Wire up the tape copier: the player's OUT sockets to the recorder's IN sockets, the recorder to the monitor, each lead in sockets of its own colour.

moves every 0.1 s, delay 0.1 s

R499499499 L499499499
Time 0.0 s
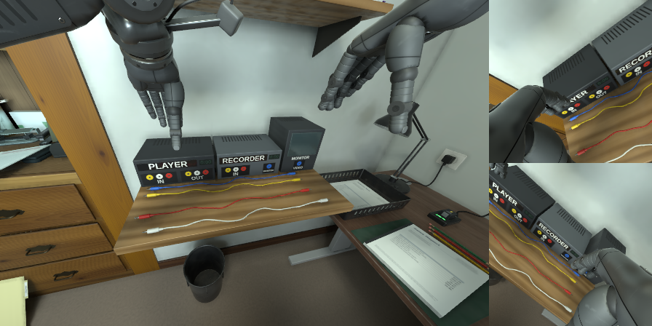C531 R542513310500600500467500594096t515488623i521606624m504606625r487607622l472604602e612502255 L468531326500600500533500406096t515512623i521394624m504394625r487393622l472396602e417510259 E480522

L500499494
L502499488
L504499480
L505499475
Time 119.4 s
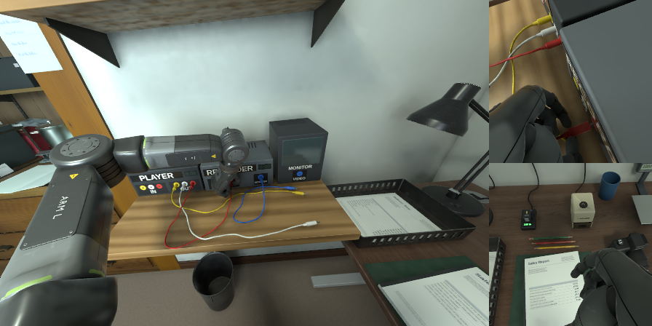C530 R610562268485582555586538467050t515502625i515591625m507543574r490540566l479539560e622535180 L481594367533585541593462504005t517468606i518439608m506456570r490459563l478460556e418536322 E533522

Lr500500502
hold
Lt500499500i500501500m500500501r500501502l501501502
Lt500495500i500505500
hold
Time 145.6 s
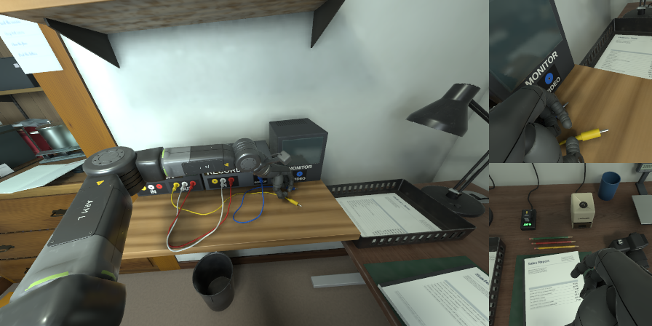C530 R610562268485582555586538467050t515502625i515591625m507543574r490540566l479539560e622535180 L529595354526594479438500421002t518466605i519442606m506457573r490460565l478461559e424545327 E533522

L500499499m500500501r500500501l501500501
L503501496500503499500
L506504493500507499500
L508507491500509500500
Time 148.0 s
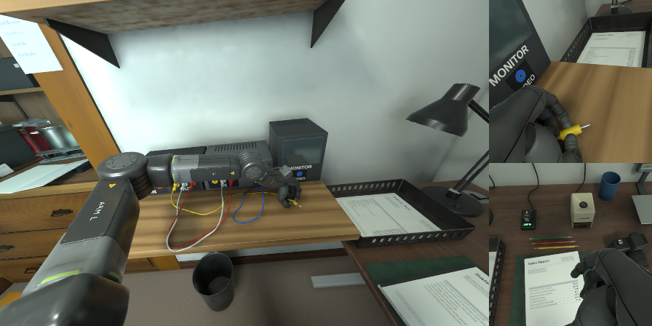C530 R610562268485582555586538467050t515502625i515591625m507543574r490540566l479539560e622535180 L533604350524594475427500432000t518464605i518442607m506456568r491460560l479460555e427550328 E533522

L499498500t501493497i502507497m500500497l500500498
L499494500t501488494i502511494m500500497r499499498l500499498
L499487499500497500500e501491499
L499481497499494500500t501494497i501506497m500499498r500499499l500499499
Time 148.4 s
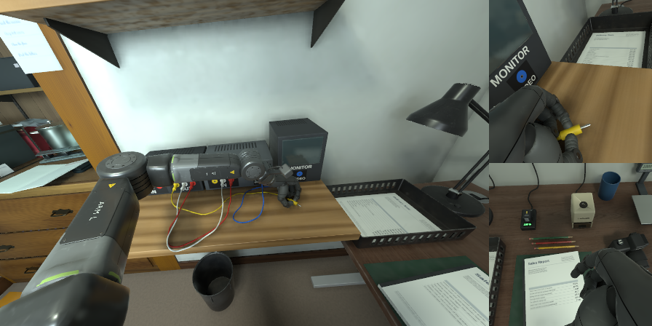C530 R610562268485582555586538467050t515502625i515591625m507543574r490540566l479539560e622535180 L533602350524594475427500431000t518464605i518443607m507456565r490460558l479460552e427549328 E533522

L497479495498490499500r500499499l500499499
L494481495498488499500m500499499
L489485494497485499500m500499499r500499499
L483490492496483500500
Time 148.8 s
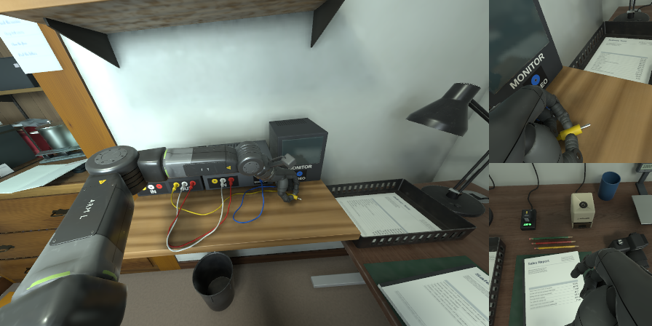C530 R610562268485582555586538467050t515502625i515591625m507543574r490540566l479539560e622535180 L531594348529593477440499420000t518464605i519443607m506455563r490458557l478458551e424544326 E533522

L479493491496481499500
L478493491496480499500r499499499
L478493491496480499500
L478493490496480499500
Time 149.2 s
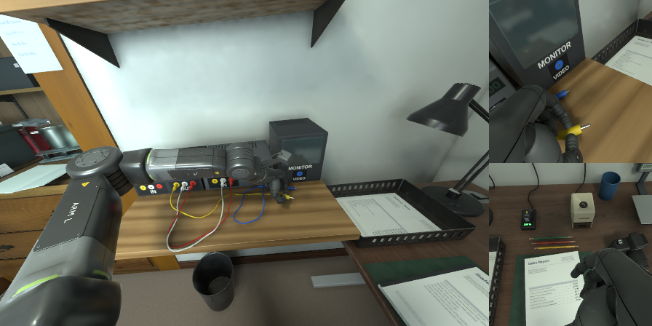C530 R610562268485582555586538467050t515502625i515591625m507543574r490540566l479539560e622535180 L524592345535591480461495408000t518464605i519443607m506455563r490458556l478458551e419544324 E533522

L479493490496481499500r500499500e489496493
L479493490495481499500e490494493
L479493491495480499500
L478494490495480500500
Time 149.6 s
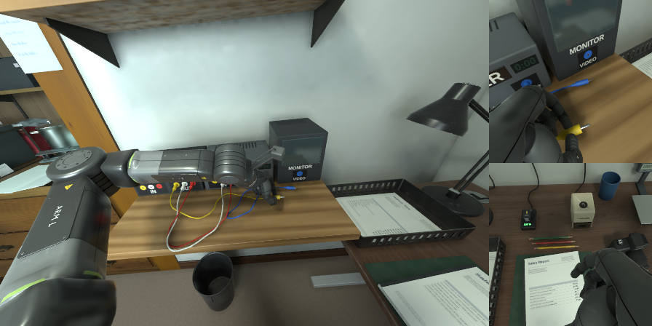C530 R610562268485582555586538467050t515502625i515591625m507543574r490540566l479539560e622535180 L514589341543589486492488401000t518464605i519443607m506455563r490457556l478458551e412542321 E533522

L479493490496480500500t501493497i501507496
L478493490496480500500
L479493491496480499500t501491496i502508495
L478494492496480499500t501492497i502507496
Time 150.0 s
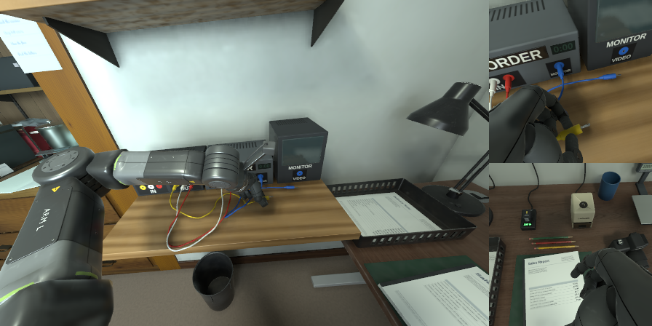C530 R610561268485582555586538467050t515502625i515591625m507543574r490540566l479539560e622535180 L506586338547588494520483403000t518464606i519443607m506455563r490457556l478458551e409541319 E533522

L478495494496481499500t501494497i501506497
L477496497495481499500t501493496i501507496
L476498501495481499500t501494497i501506497
L474499505496480500500i501506497
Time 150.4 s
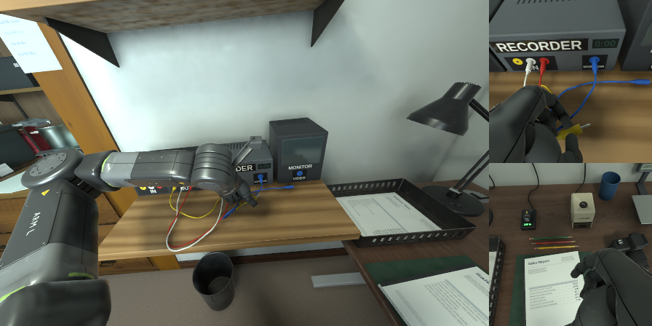C530 R610561268485582555586538467050t515502625i515591625m507543574r490540566l479539560e622535180 L497585337549587501545476414000t518464606i519443607m506455563r490457556l478458551e406542317 E533522

L473501508496480500500e491501494
L473502511496480499500e489502493
L473502512496481499500
L473503512496480499500
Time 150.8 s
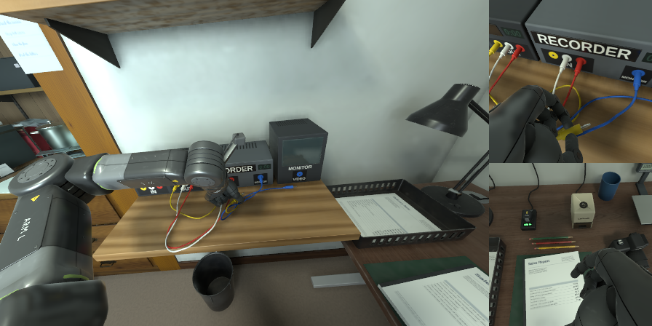C530 R610562268485582555586538467050t515502625i515591625m507543574r490540566l479539560e622535180 L486586342548587510566471431000t518464606i519443607m506455563r490457556l478458551e402543314 E533522

L473502512496480499500
L473502512496480500500
L473502512496480500500
L473502512496480499500
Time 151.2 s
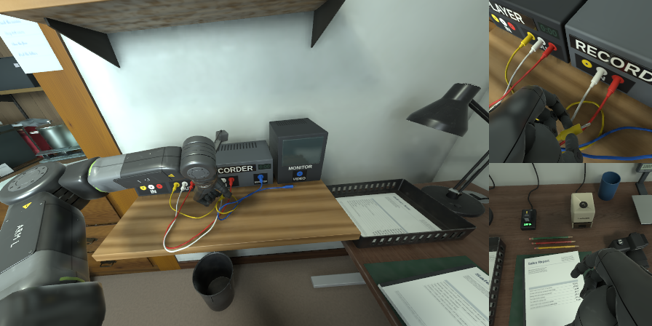C530 R610562268485582555586538467050t515502625i515591625m507543574r490540566l479539560e622535180 L475588348545587519583467455000t518464606i519443608m506455563r490457556l478458551e398546312 E533522

L475503512496481499500
L478503512496483499500
L484505513497485500500
L491508514498487500500
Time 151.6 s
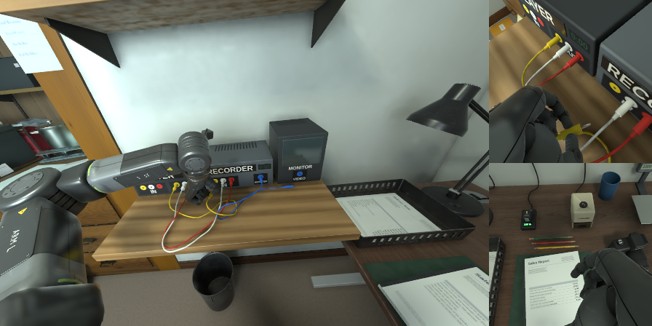C530 R610562268485582555586538467050t515502625i515591625m507543574r490540566l479539560e622535180 L466589353542588524590464476000t518464606i519443608m506455563r490457556l478458551e397548311 E533522

L496510514498489500500
L498510513498491500500
L500507510499493500500
hold
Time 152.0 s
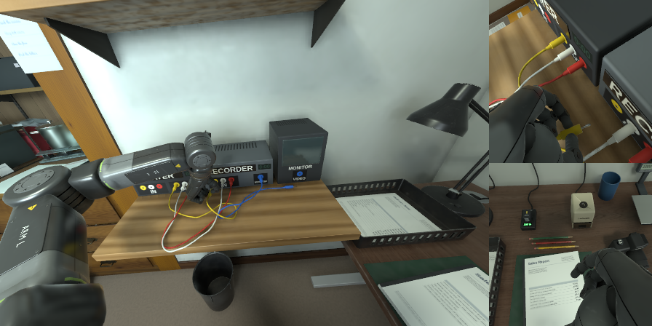C530 R610562268485582555586538467050t515502625i515591625m507543574r490540566l479539560e622535180 L464594359538589527593463492000t518464606i519443608m506455563r490457556l478458551e399548313 E533522

hold
hold
L499499499
hold
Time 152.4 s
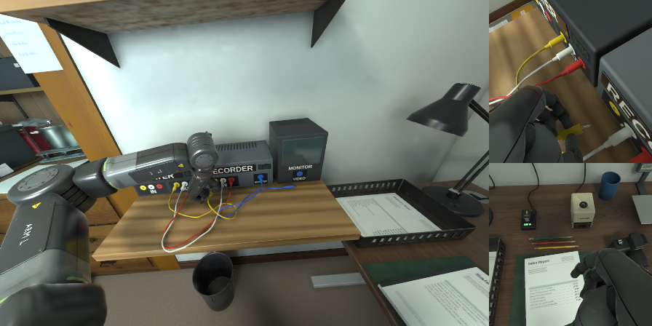C530 R610562268485582555586538467050t515502625i515591625m507543574r490540566l479539560e622535180 L464594359537588528593463492000t518464606i519443608m506455563r490457556l478458551e400548314 E533522

hold
hold
L499499499
hold
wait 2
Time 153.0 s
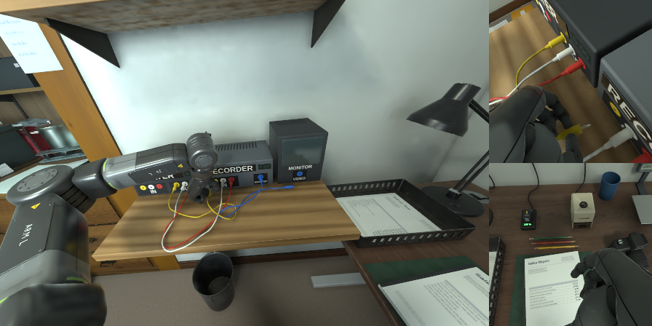C530 R610562268485582555586538467050t515502625i515591625m507543574r490540566l479539560e622535180 L464594359537588528593463492000t518464606i519443608m506455563r490457556l478458551e399548313 E533522

L500498500
L501499504501497499500e502494500
L501499508502495499500e505495503
L501499512502492500500e508494505
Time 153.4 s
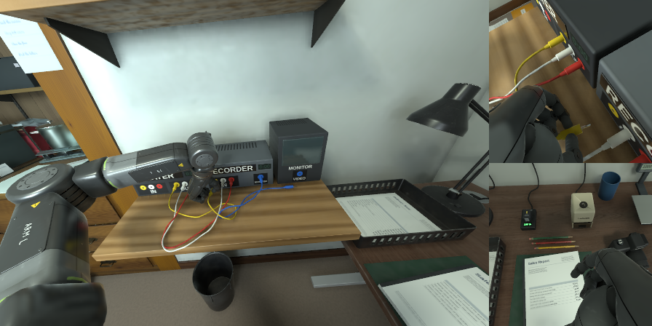C530 R610562268485582555586538467050t515502625i515591625m507543574r490540566l479539560e622535180 L464594361537588530593462495000t518464606i519443608m506455563r490457556l478458551e400546314 E533522

L502499514502492500500e510496507
L502499513502492500500
L502499510502493500500
hold
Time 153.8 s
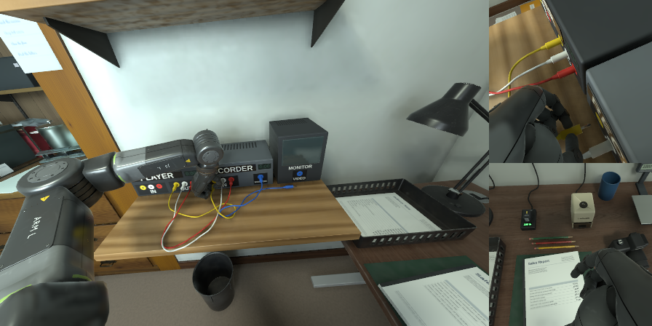C530 R610562268485582555586538467050t515502625i515591625m507543574r490540566l479539560e622535180 L465594367533587536593463504000t518464606i519443608m506455563r490457556l478458551e404545316 E533522

L500499501
hold
hold
L499499502
L499499505
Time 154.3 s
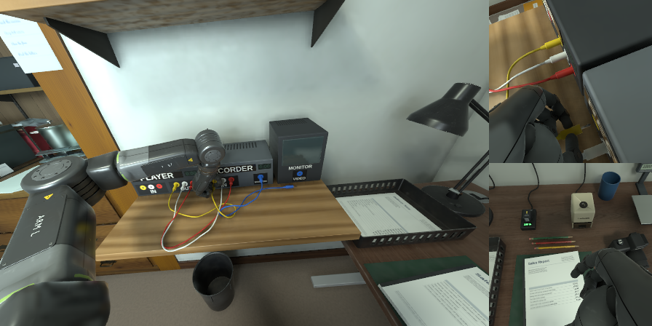C530 R610562268485582555586538467050t515502625i515591625m507543574r490540566l479539560e622535180 L465594367533587537593463505000t518464606i519443608m506455563r490457556l478458551e404545316 E533522

L499499506
L499499506
L499499506
L499499506
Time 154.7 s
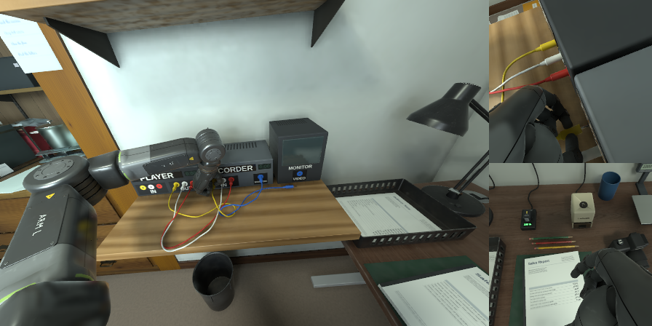C530 R610562268485582555586538467050t515502625i515591625m507543574r490540566l479539560e622535180 L465594370533587537593463505000t518464606i519443608m506455563r490457556l478458551e405545317 E533522

L499499505501499499500t502492497i501508495
Lt502491496i501509494
Lt503489495i502511493
L500499501500500500500t503487494i503512493
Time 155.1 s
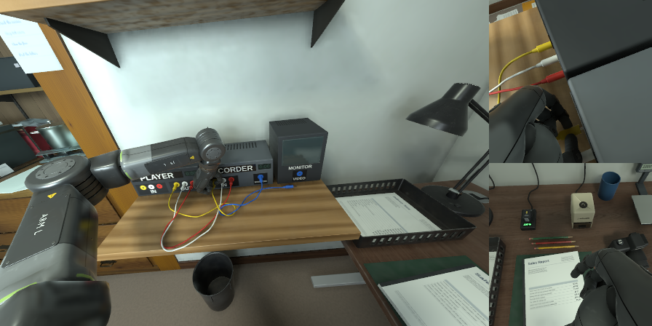C530 R610562268485582555586538467050t515502625i515591625m507543574r490540566l479539560e622535180 L465594372533587537592462505000t518464606i519443607m506455563r490457556l478458551e405545317 E533522

Lt503486493i503513492
Lt501493496i501507496
L499499501t500501500i500501500
Li500499500
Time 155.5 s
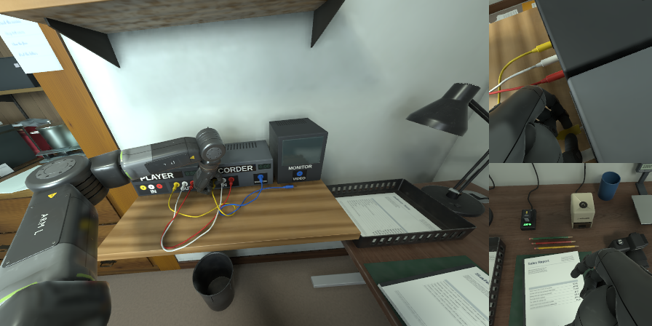C530 R610562268485582555586538467050t515502625i515591625m507543574r490540566l479539560e622535180 L465594372533587537592462505000t518464605i518443607m506455563r490457556l478458551e406545318 E533522

Lt500502500i500498500
Lt501502501
Lt500502500
L500499496501500500500t500501500i500499500
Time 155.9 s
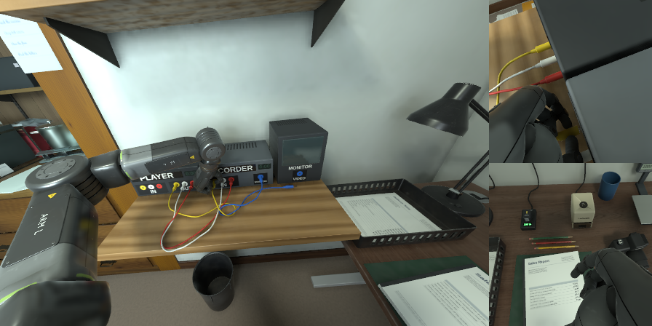C530 R610562268485582555586538467050t515502625i515591625m507543574r490540566l479539560e622535180 L465594372533587537592462506004t518467606i518441607m506455563r490457556l478458551e405545317 E533522

L500499490503500500500m500500501
L500498486505500500500i500498500m500501505r500500503l500502504
L500498485505501500500m500501506r500502506l500501503
L500499489504501500500m500500506r500501504l501502506
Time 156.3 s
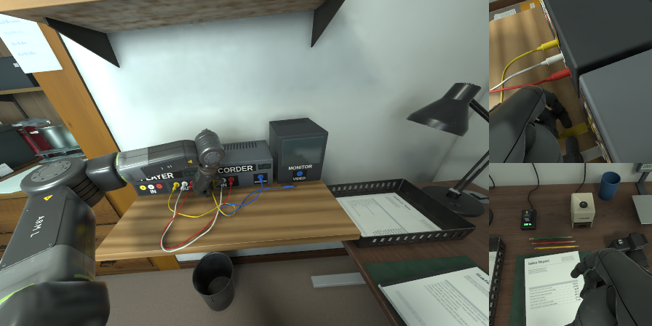C530 R610562268485582555586538467050t515502625i515591625m507543574r490540566l479539560e622535180 L465594368533584542592462503005t518467606i518439607m506456567r490458559l478460554e403546316 E533522

L499499494m500500506r500502505l501501504
Lm500501505r500501504l501501504
L500499499t500501501r500502503
Lt500496501i500504501m500500502r500500503
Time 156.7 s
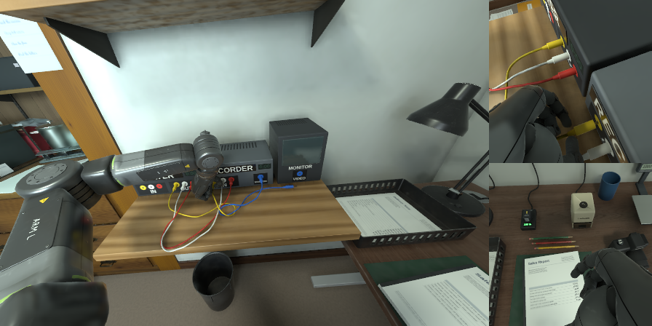C530 R610562268485582555586538467050t515502625i515591625m507543574r490540566l479539560e622535180 L465594366534584543592462502005t518467606i518438607m506457573r490460564l479461559e402546315 E533522

Ll500500501
Lt500496500i500505500r500500501
Lt500498500i501506500
Li501505500
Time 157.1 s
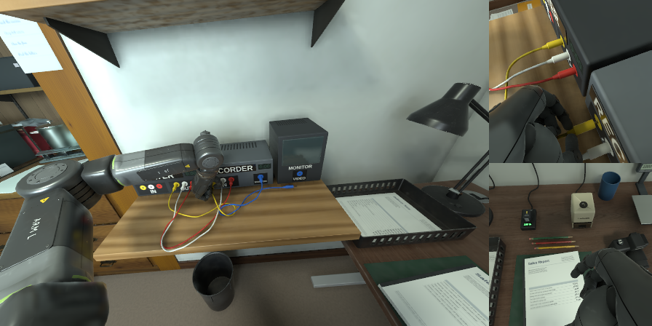C530 R610562268485582555586538467050t515502625i515591625m507543574r490540566l479539560e622535180 L465594366534584543592462502000t518464607i518443608m507456574r490460566l479461560e402546315 E533522

Lt500503499i500501499
Lt501493496i501508495m500500498r500500498l500500499
Lt502485491i503514490m500500497r500500497l501500497
Lm500500497r500500497
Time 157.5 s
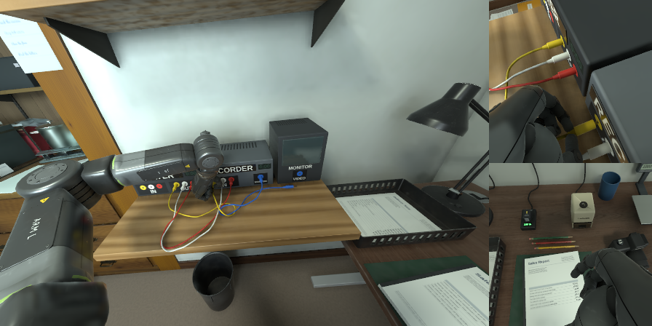C530 R610562268485582555586538467050t515502625i515591625m507543574r490540566l479539560e622535180 L465594366534584543592462502000t518463606i519447607m507456572r490460564l479461559e402546315 E533522

Lt501489494i502511493m500500497r500500497l501499497
L500499502t501493496i502508496m500500497r500500497l501499497
L499499507t501492496i502509495m500500497r500500497
L499500512501499500500t501489494i501511493m500500497r500500497l500500498
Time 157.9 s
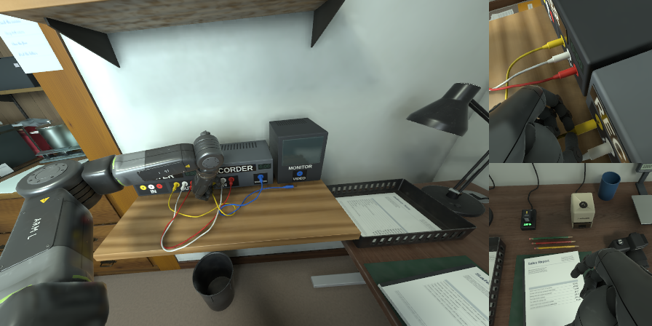C530 R610562268485582555586538467050t515502625i515591625m507543574r490540566l479539560e622535181 L465594367533584542593462502000t519463606i522446608m507456569r490460561l479460555e403546316 E533522

L500500516t500487493i499513492m500500497r500499497l500500498
L500499516t500485491i500514490m500500497l500500498
Lt502484490i503516490m500500497r500499498l500499498
L499500513t503482489i504517488m500500497
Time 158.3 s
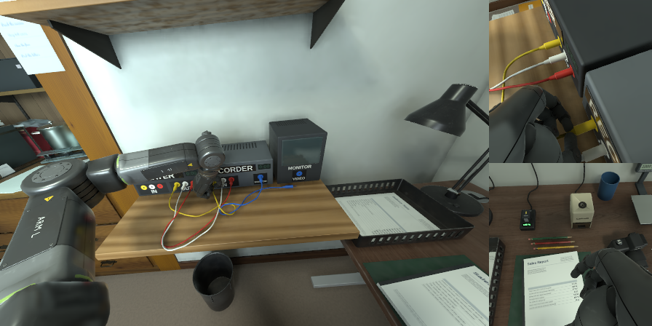C530 R610562268485582555586538467050t515502625i515591625m507543574r490540566l479539560e622535182 L465595370533584543593463503000t517462605i519447607m507456565r490459558l479460552e404546318 E533522

Lm500499498r499499499
Li504517489l500499499
Lt503483489
L499500510t502488493i502511493m500500502r500500501l500500501
L499499507t501498498i500500498m500501504r501502503l501502505
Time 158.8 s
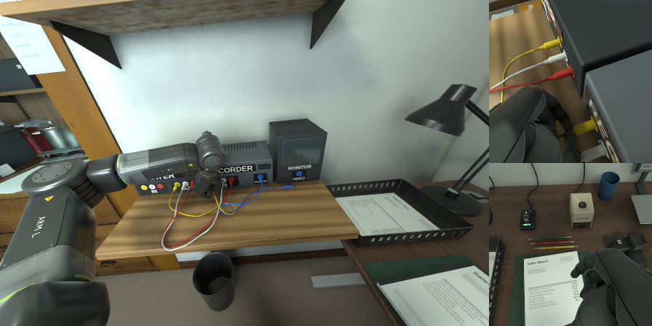C530 R610562268485582555586538467050t515502625i515591625m507543574r490540566l479539560e622535182 L465595370533584543593463503000t517462605i519447607m507455563r490458557l478458551e404546318 E533522

L499499503t500505502i499492501m500503508r500501506
L499498501t500506502i498491501m499501509l501501506
L497496498t500506502i498492502r500500503
L497493494t500503500i499497501r500500502l500500502
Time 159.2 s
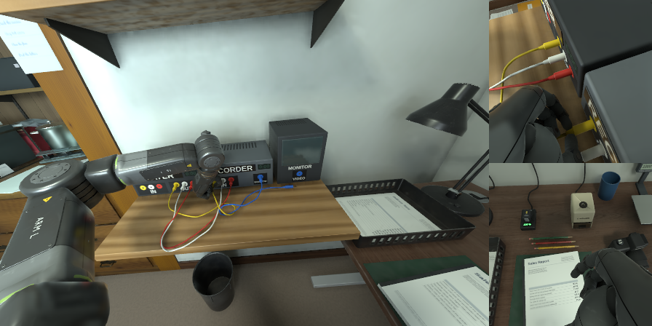C530 R610562268485582555586538467050t515502625i515591625m507543574r490540566l479539560e622535180 L465594368533584544593462503003t517467607i518439608m506457572r490460563l479461558e403546316 E533522

L496489489t500501500r500500502l500500501
L496486485500501500500i500501500m500500501r500500502
L500483481499504501500t500499500r500500502l500500501
L505482479499507503500t500503500i500498500
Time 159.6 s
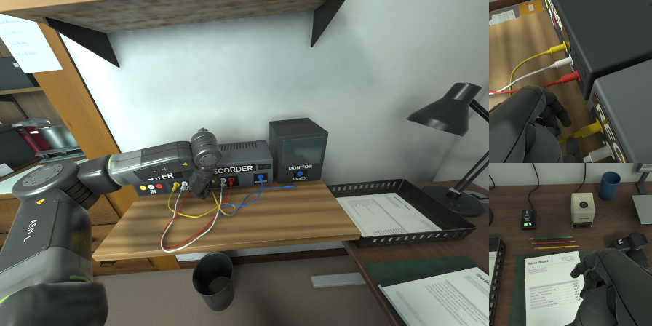C530 R610562268485582555586538467050t515502625i515591625m507543574r490540566l479539560e622535180 L463591365533584544592462502006t517468607i518437608m506457574r490460565l479461559e401546314 E533522

L514486481499512505500t499508500i499492500
L523491485498516506500t499513500i498487499e514487507
L527493488498518507500t498514504i498484504e518485509
L528493488498518507500t497516511i498483512
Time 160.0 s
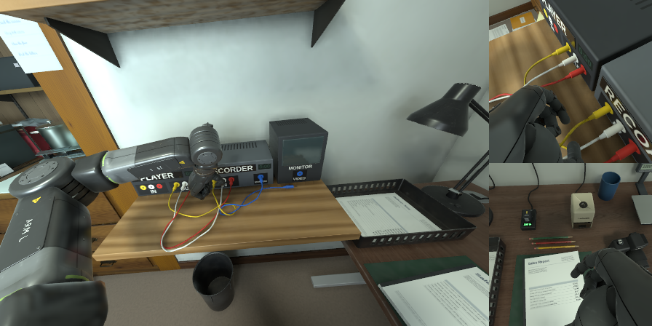C530 R610562268485582555586538467050t515502625i515591625m507543574r490540566l479539560e622535180 L470585357534587535594469486021t517478607i516427608m506457574r490460566l478461560e405541316 E533522

L527494489498518507500t498515515i499486516
L528494490498519507500t501519512i500485511
L527495492498518507500t504519506i501488505
L527496494498518507500t502515501i500489500
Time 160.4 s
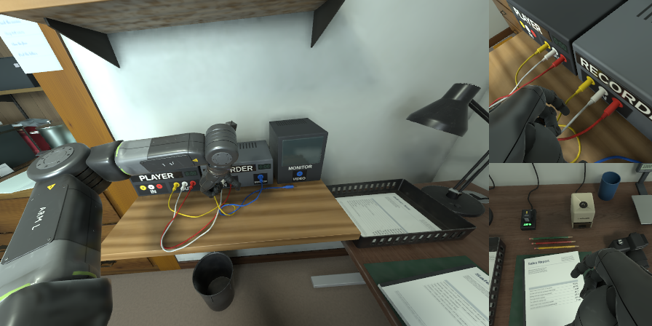C530 R610562268485582555586538467050t515502625i515591625m507543574r490540566l479539560e622535180 L480584353533591526591477465049t515497622i515408624m506457574r490460566l478461560e411538319 E533522

L527497496498518507500t499508499i500492498
L527497498498518506500
L527498499498519506500e522489505
L527498501498518507500
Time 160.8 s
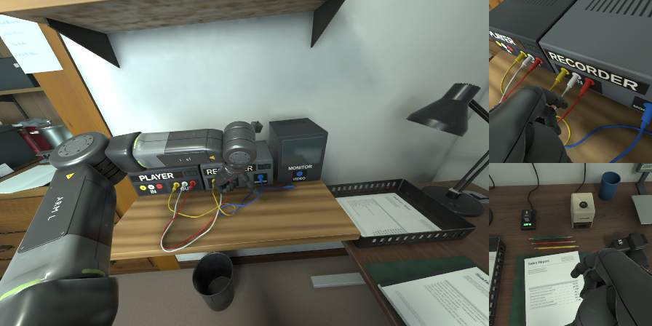C530 R610562268485582555586538467050t515502625i515591625m507543574r490540566l479539560e622535180 L491583351529595515581484443070t516511623i515396624m506457574r490460566l478461560e420535322 E533522

L527498501498518507500
L527499501498518507500t500501500
L527499501498518506500
L527499501498518506500
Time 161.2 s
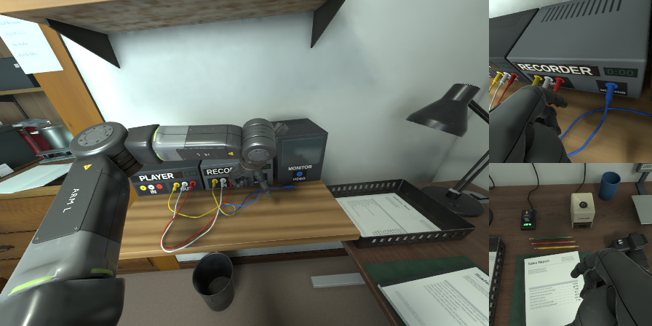C530 R610562268485582555586538467050t515502625i515591625m507543574r490540566l479539560e622535180 L504583351520598504563490423072t515513623i515395623m506457574r490460566l478461560e432531325 E533522

L527500502498518506500
L527501504499518507500
L527503506499518507500
L528505508498519506500
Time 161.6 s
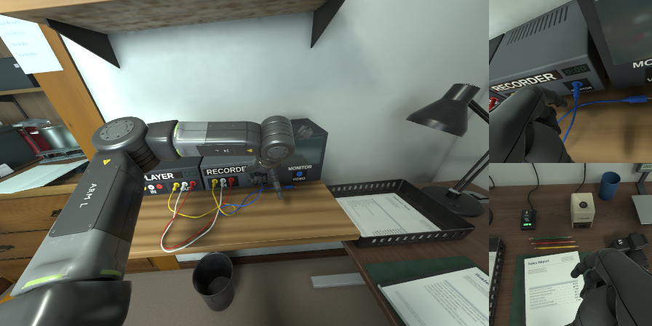C530 R610562268485582555586538467050t515502625i515591625m507543574r490540566l479539560e622535180 L515584353511599497542493409072t515513623i515395623m506457574r490460566l478461560e442530326 E533522

L528506510498519506500
L527507511498518506500
L526508512499517506500
L525508512499517506500
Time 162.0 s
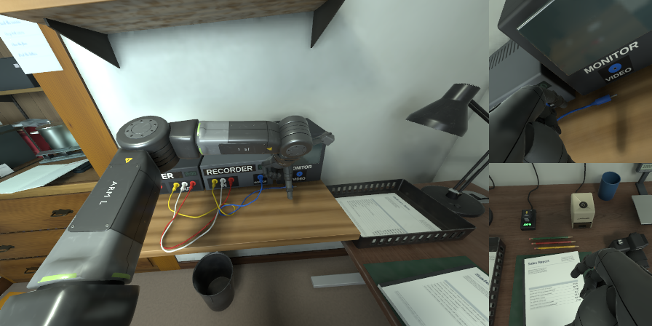C530 R610562268485582555586538467050t515502625i515591625m507543574r490540566l479539560e622535180 L526587357500600492518492402072t515513623i515395623m506457574r490460566l478461560e453532327 E533522

L520506510499514505500
L514505507499510503500
L506502503500505501500
hold
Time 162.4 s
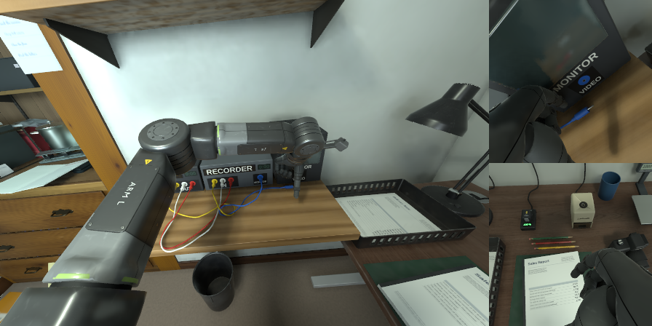C530 R610562268485582555586538467050t515502625i515591625m507543574r490540566l479539560e622535180 L533589360492599491502491400072t515513623i515395623m506457574r490460566l478461560e458533328 E533522

hold
hold
L499499500
hold
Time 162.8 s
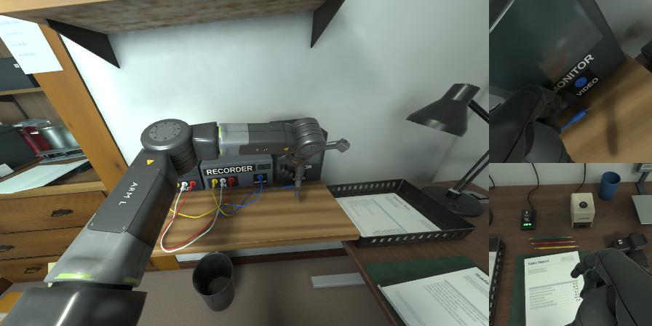C530 R610562268485582555586538467050t515502625i515591625m507543574r490540566l479539560e622535180 L534589361492599491500491400072t515513623i515395623m506457574r490460566l478461560e459533328 E533522

hold
L499499499
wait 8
L499508498
L499517497500500501500
L499521498
L499516498
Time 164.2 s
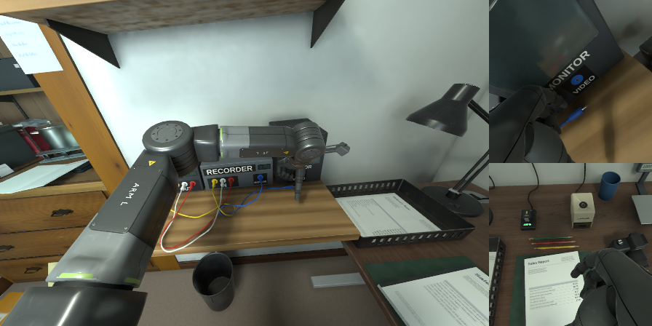C530 R610562268485582555586538467050t515502625i515591625m507543574r490540566l479539560e622535180 L534594360491599491500491400072t515513623i515395623m506457574r490460566l478461560e459536328 E533522

L498509491499502500500
L497501483498504500500e494495499
L495497479498506500500e491494499
L493497481499508500500
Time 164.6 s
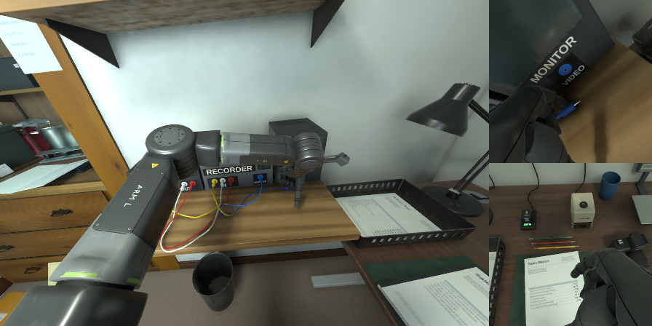C530 R610562268485582555586538467050t515502625i515591625m507543574r490540566l479539560e622535180 L533598356490599490497490401072t515513623i515395623m506457574r490460566l478461560e458536328 E533522

L492499484499510500500
L492499487499510500500
L492499488499510500500
L492499489500510499500
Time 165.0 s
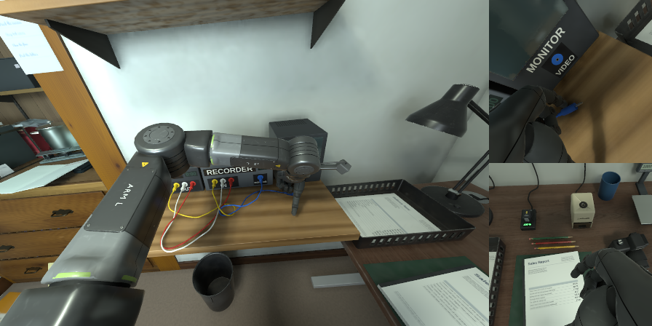C530 R610562268485582555586538467050t515502625i515591625m507543574r490540566l479539560e622535180 L531598350489599490485489402072t515513623i515395623m506457574r490460566l478461560e453535329 E533522

L493499490500509499500
L494498492500507500500
L496492496
L498486499500501500500
